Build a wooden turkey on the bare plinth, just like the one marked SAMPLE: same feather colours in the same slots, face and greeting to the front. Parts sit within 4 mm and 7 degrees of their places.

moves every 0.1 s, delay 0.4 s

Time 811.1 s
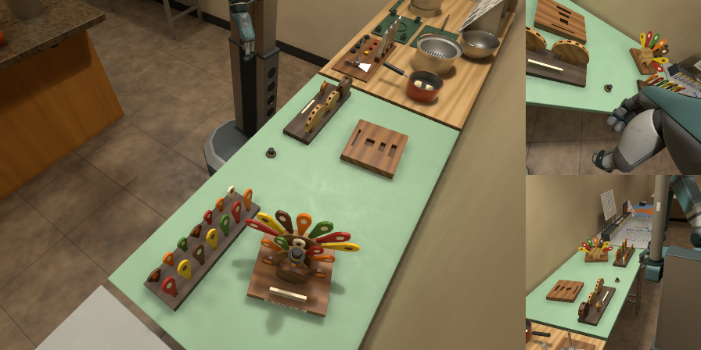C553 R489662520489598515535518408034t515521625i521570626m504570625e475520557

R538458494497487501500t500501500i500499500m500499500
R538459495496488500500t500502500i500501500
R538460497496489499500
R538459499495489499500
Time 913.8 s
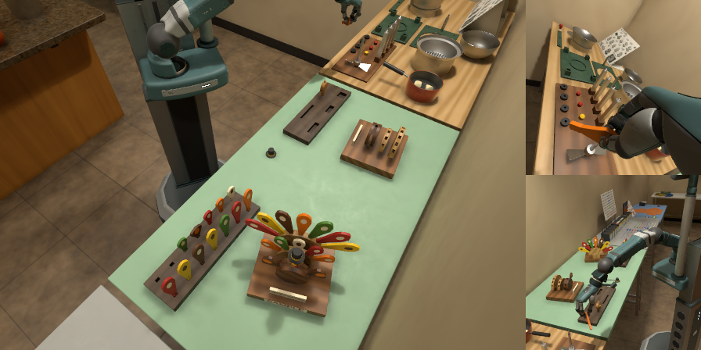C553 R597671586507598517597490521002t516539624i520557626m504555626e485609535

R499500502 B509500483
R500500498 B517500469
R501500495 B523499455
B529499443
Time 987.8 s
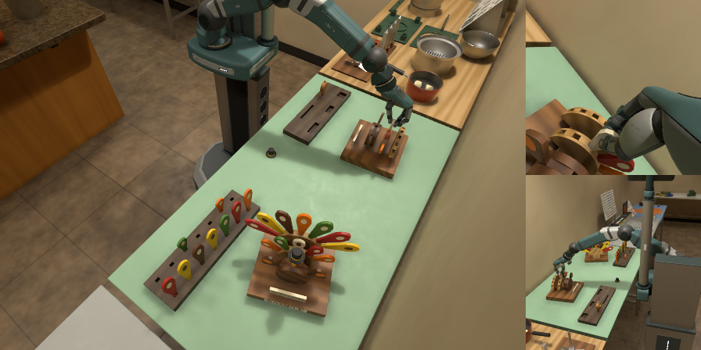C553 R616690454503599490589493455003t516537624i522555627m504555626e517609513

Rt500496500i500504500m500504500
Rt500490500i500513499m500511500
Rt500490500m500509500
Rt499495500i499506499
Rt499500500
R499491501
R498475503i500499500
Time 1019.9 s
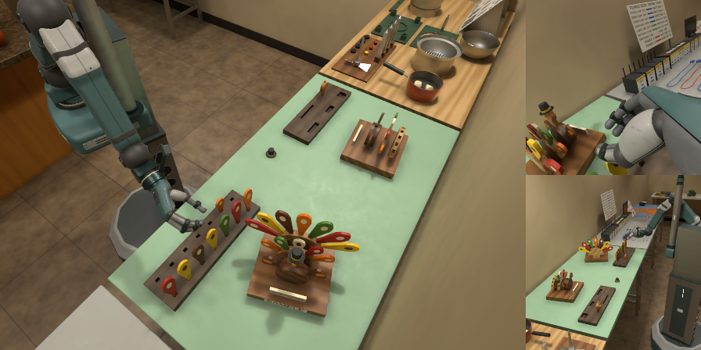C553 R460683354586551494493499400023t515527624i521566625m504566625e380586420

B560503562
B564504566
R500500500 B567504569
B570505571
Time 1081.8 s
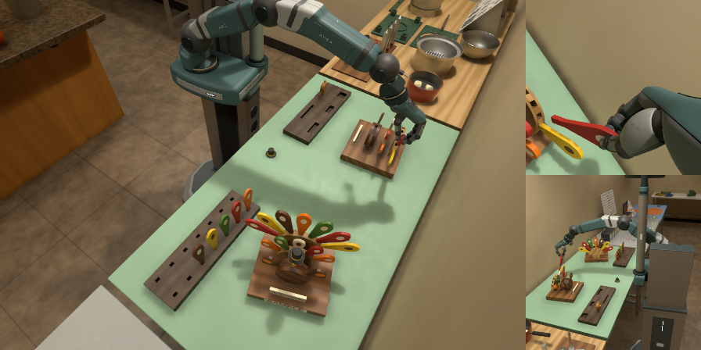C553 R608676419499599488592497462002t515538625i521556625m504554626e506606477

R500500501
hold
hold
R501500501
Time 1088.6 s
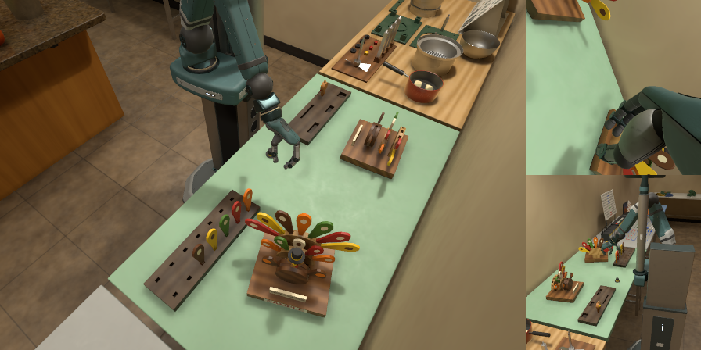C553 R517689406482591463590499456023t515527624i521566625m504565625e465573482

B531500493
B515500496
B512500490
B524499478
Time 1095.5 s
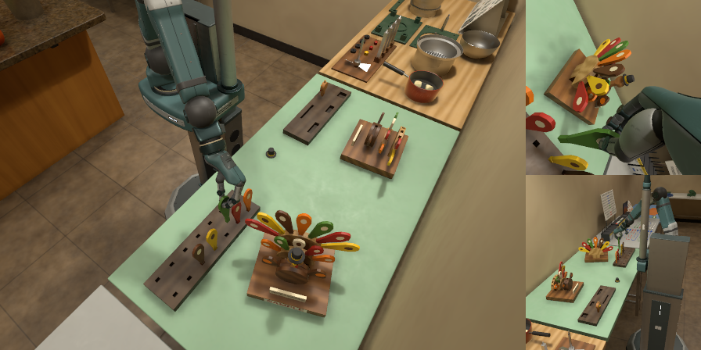C553 R480671362478591466582499443002t516536624i522554625m504554625e434569456

R544471503503498496500
R545475505504498496500
R547477507504498496500
R549482510504498496500
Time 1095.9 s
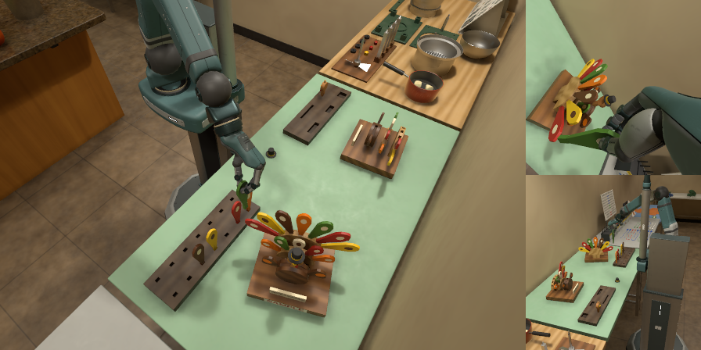C553 R494655362482594470583498445002t516536624i522554625m504554625e436568459

R550486512504498496500
R550491514504498497500
R550495516504497497500
R550501518504498497500
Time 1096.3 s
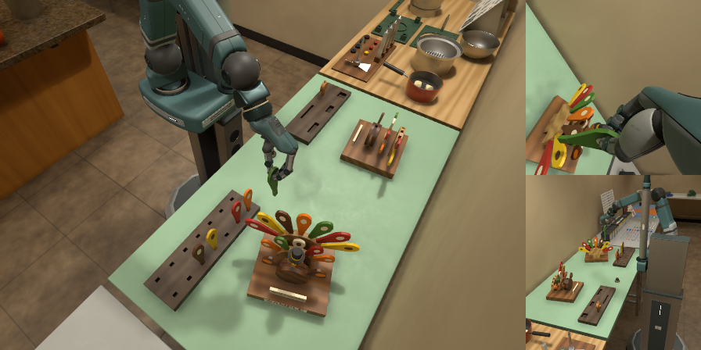C553 R514644364488596475585497447002t516536624i522554625m504554625e442571456

R549506520504498497500
R547511522504498497500
R546514523504498497500
R543519523504498498500
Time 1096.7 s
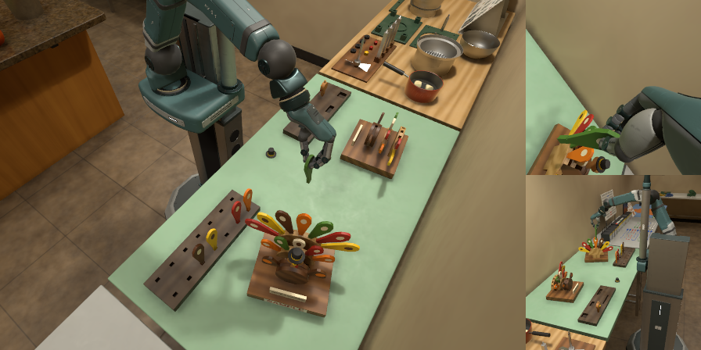C553 R535641370492598481586497450002t516536624i522554625m504554625e452576452

R540522523504498498500
R535523521503499498500
R528521519502499498500
R516513512
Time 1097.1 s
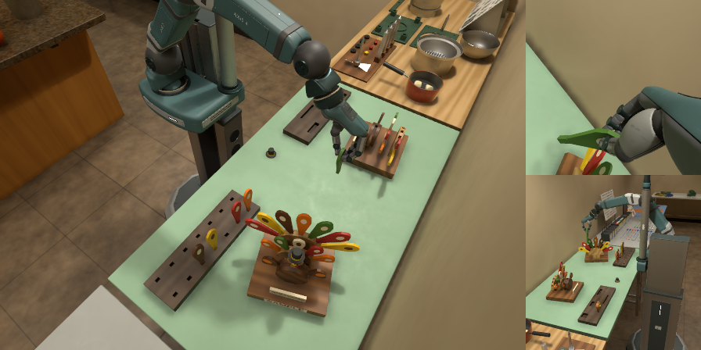C553 R555646379496599487588497452002t516536624i522554625m504554625e462582450

hold
hold
R500499501500500500500
hold
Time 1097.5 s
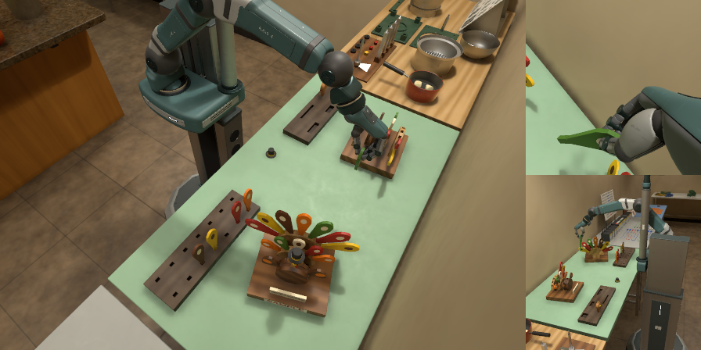C553 R568656387498600492589498454002t516536624i522554625m504554625e470588450

hold
B499500500
B491500501
B476500502
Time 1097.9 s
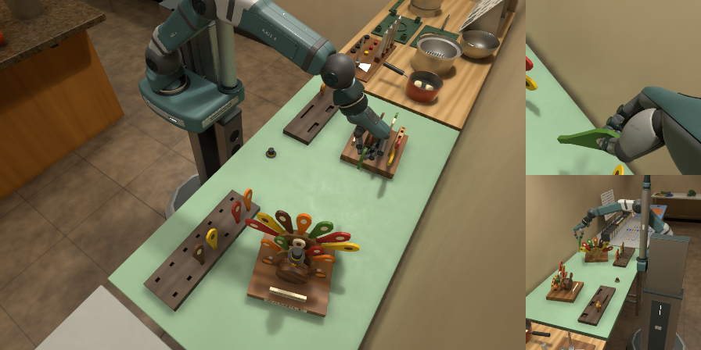C553 R569656387498600492589497454002t516536624i522554625m504554625e470588450

B461500499
B451501495
B448501496
B453501497
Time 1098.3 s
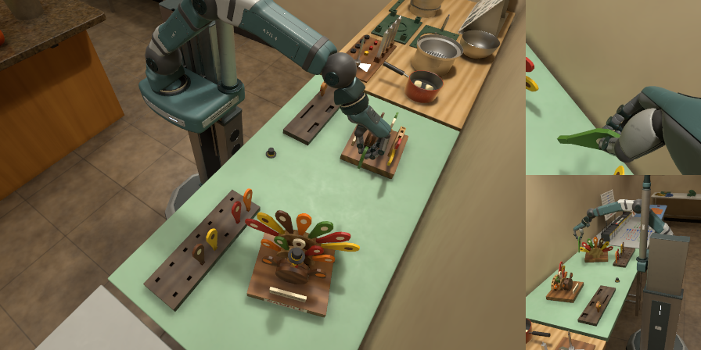C553 R572656391499600492589497455002t516536624i522554625m504554625e473588454

B464501498
B481501497
B489501497
B483501499
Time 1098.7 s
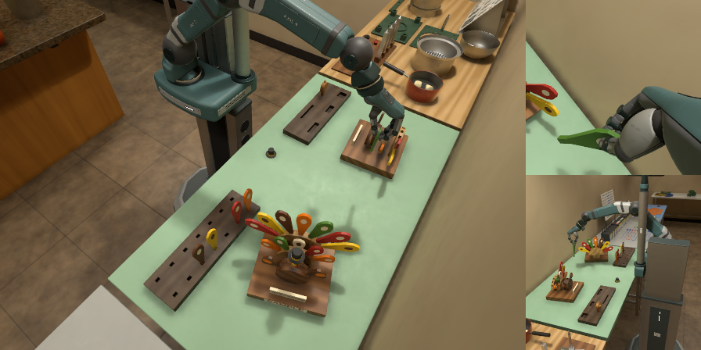C553 R586656410499600492590497456002t516536624i522554625m504554625e486588471

B468501500
B455501499
B449501499
B451502498
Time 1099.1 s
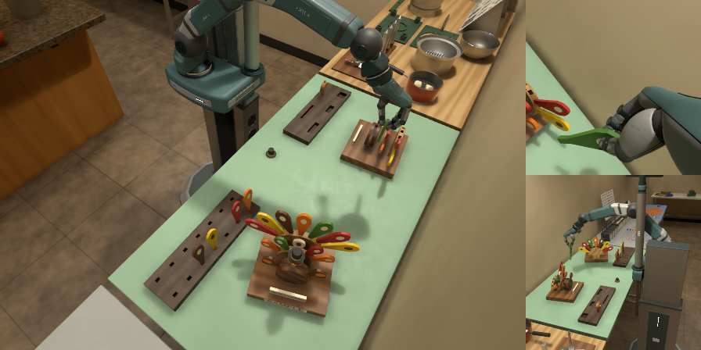C553 R590656415499600492590497456002t516536624i522554625m504554625e491588477

B460502499
B474501502
hold
hold
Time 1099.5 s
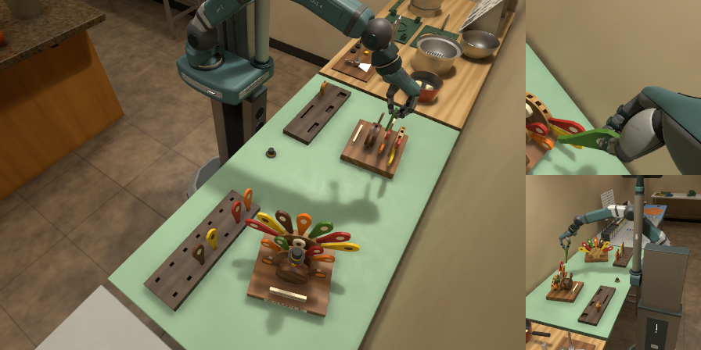C553 R602656431499600491589497455002t516536624i522554625m504554625e503588493

hold
hold
hold
hold
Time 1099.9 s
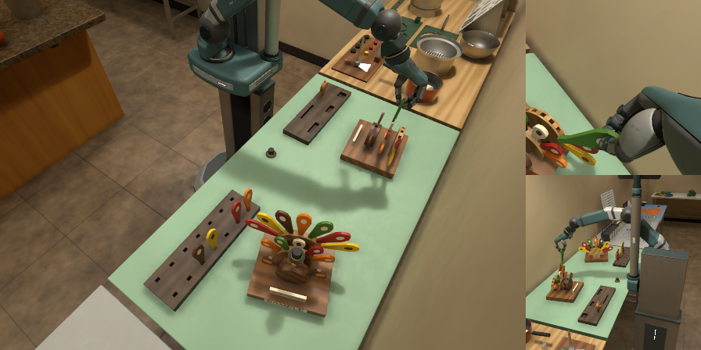C553 R607656438498600491589498455002t516536624i522554625m504554625e507588498

hold
R508510496 B500500500
R517520492500500499500
R520526490
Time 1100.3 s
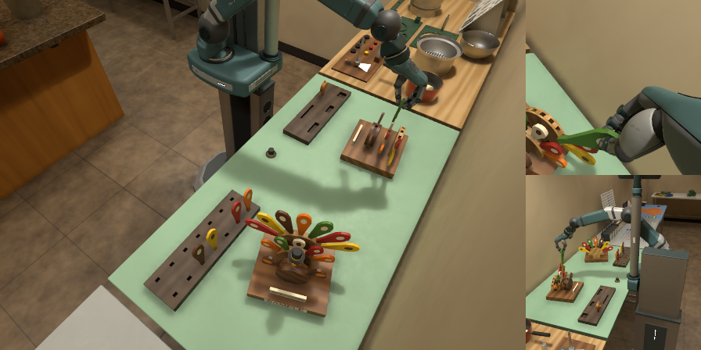C553 R607656438499600492589497455002t516536624i522554625m504554625e507588498

R518524492
R513521497
R508518501
R504511502499500499500
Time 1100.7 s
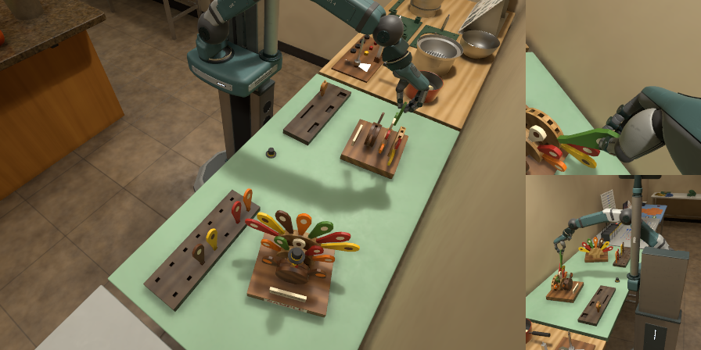C553 R612661435499600492589497455002t516536624i522554625m504554625e512595495

R501503501
hold
hold
R500500500500500500500
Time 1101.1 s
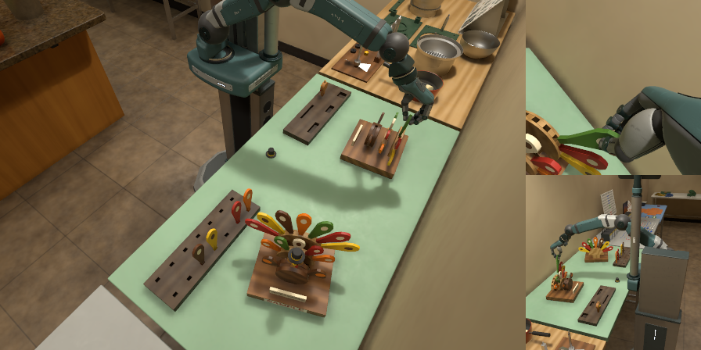C553 R617670434499600492590497456002t516536624i522554625m504554625e516600494

R500500501
R500501501
R500502501
R500503501
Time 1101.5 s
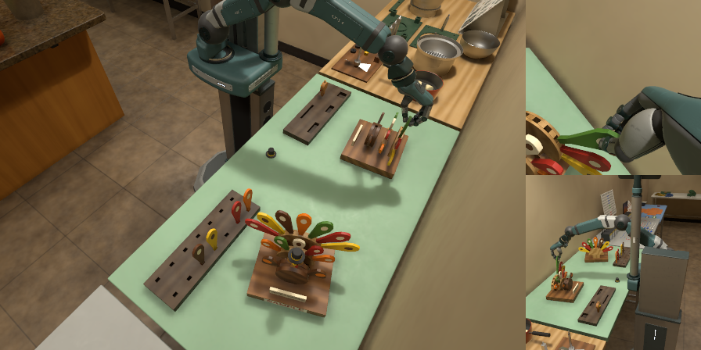C553 R617671434500600491590496456002t516536624i522554625m504554625e516600494

R500503501
R500503501
R500503502
R501504502
R501504502
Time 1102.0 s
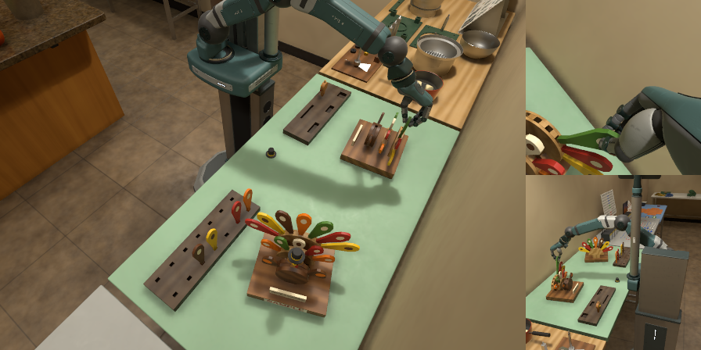C553 R617672435500600492590496456002t516536624i522554625m504554625e516600494

R500505502500500500500
R500505502
R500505502
R501505502
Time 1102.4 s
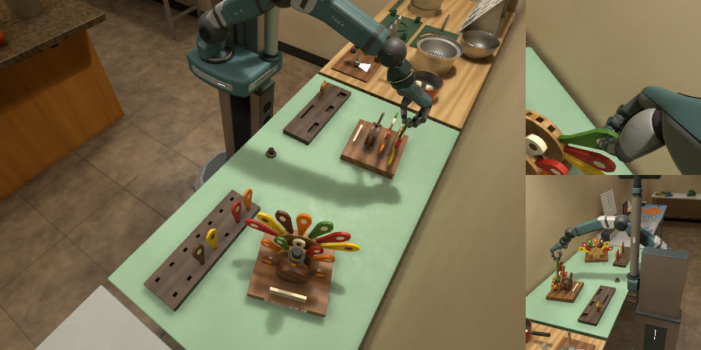C553 R617673435500600492590496456002t516536624i522554625m504554625e516601494

R501504502
R501504502
R500504502500500500500
R500505502
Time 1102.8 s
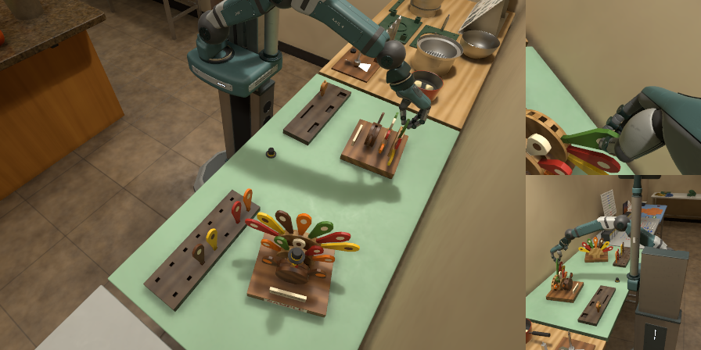C553 R617675436501600492590496456002t516536624i522554625m504554625e517601494

R501504501
R501502501
hold
hold
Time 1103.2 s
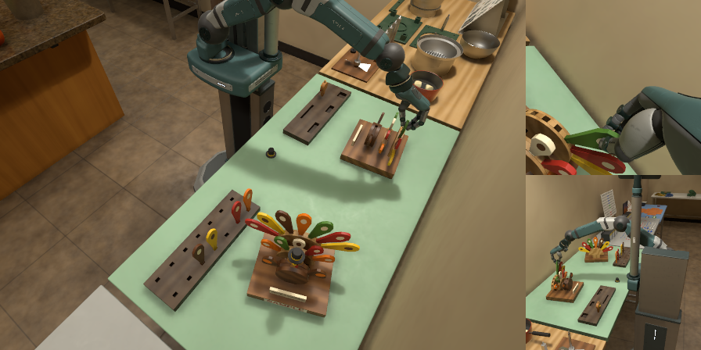C553 R618677437501600492590496456002t516536624i522554625m504554625e517601494

hold
Rt501509497i499494498m500497498
Rt501500500i500499500m500499500
Rt500498500i500502500m500502500
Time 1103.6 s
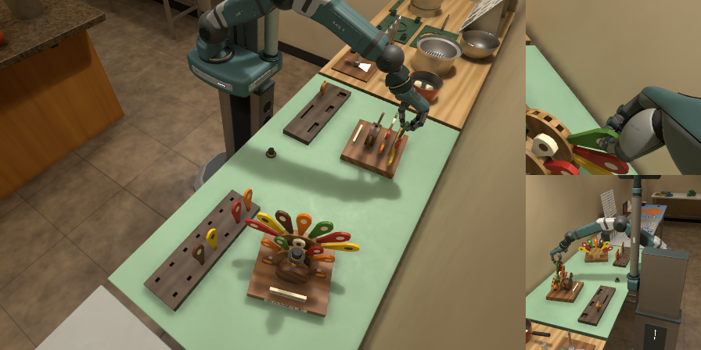C553 R618678437501600492590496456002t516536624i522554625m504554625e517602494

Rt500496500i500504500m500504500
Rt500491500i500512500m500512500
Ri500511500
Rt500497500i500507500
hold
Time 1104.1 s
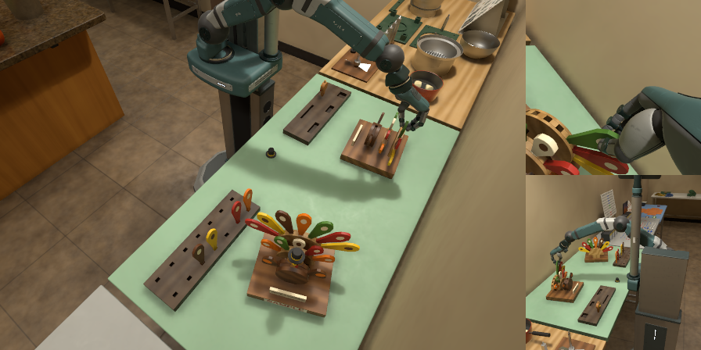C553 R618678437501600492590496456007t516533624i522556626m504556625e517602494

R499491501t499501500i499500500
R499476501m501500500
R495462502
R489456504
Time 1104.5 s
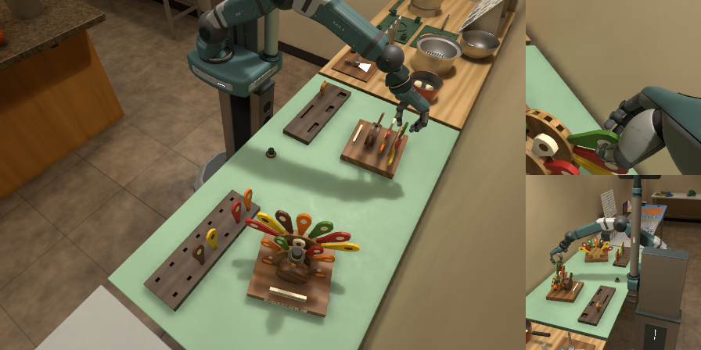C553 R618678437501600492590496456024t516527624i522566626m503566626e517602494

R478463506500501500500
R464479508500502501500
R454497510500502501500
R452509510500502501500
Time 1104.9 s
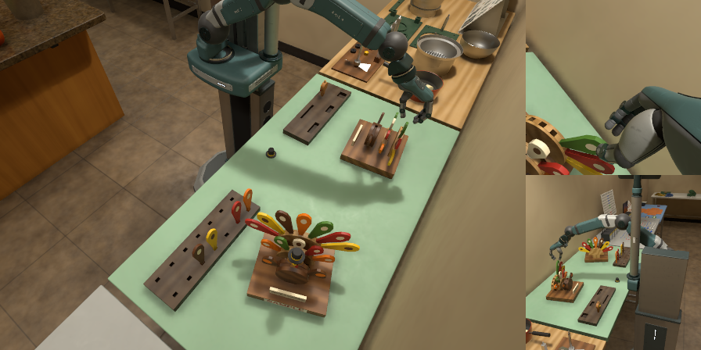C553 R616665438501600492590496456024t515527624i521566626m504566626e513596496

R453517511501502502500
R454521511501503502500
R455523511
R455523512500502502500
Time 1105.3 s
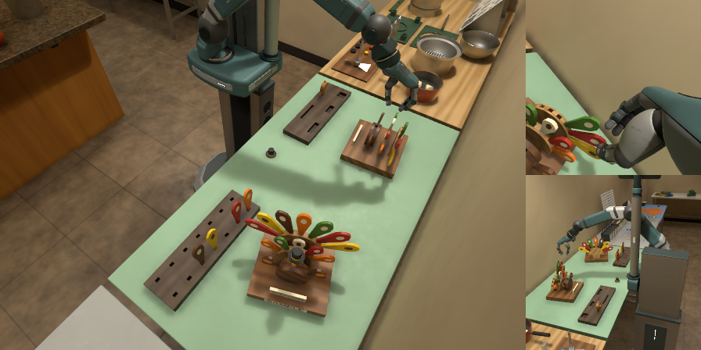C553 R598661442500600491589496454024t515527624i521566626m504566626e501582502

R456524513501502502500
R457525513501502502500
R458526514501502501500
R458526514500502501500
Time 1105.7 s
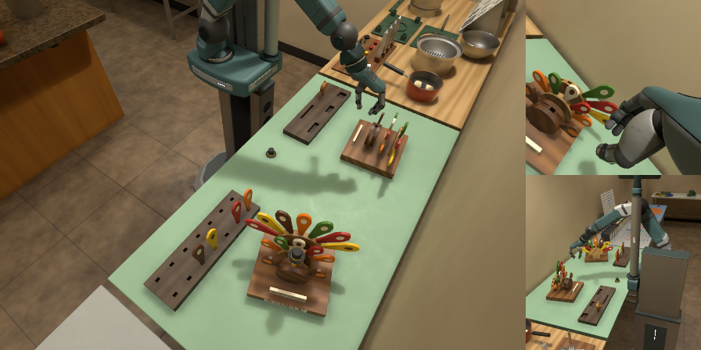C553 R579671447499600492587497451024t515527624i521566626m504566626e490574506

R461524514500502501500
R466521513501502501500
R475516510
R488507504
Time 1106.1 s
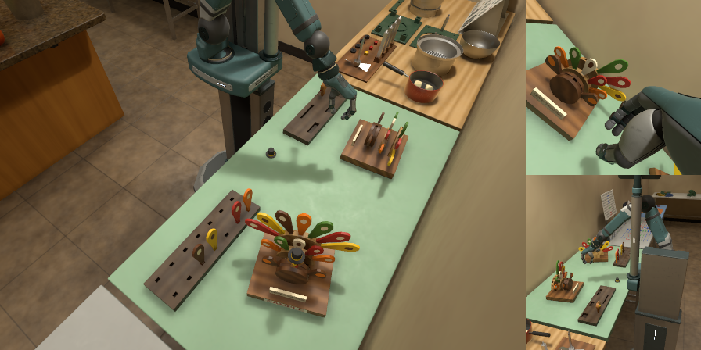C553 R561682453497600492585498448024t515527624i521566626m504566626e484571509

R496502500500500501500
hold
R500500500
B504500499
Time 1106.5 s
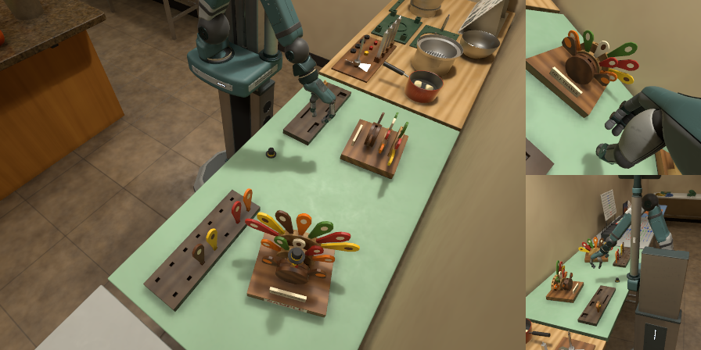C553 R550688457496600493584499446024t515527624i521566626m504566626e481570511

B514500498
B529500496
B543500493
B553500491
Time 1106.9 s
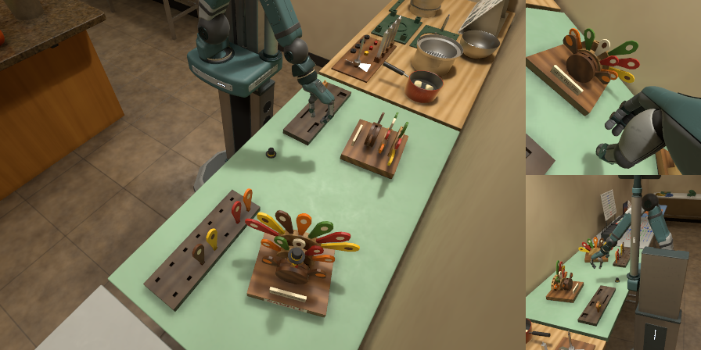C553 R550688457495600493584500446024t515527624i521566626m504566626e481570510

B558499491
B558499491
B553500493
B545500495
